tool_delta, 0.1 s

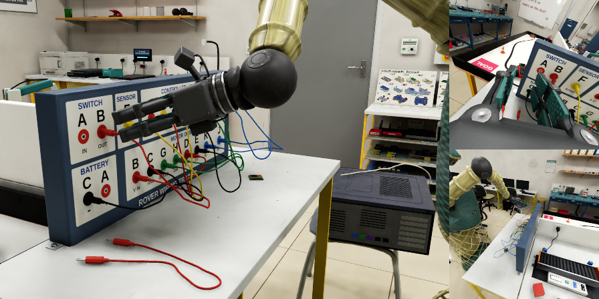R -147 131 676, -92 33 22, 23 -1 97, 38. Camera 1233, 0 25 97, 100 -1 0

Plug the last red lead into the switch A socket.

R486479524502501500500
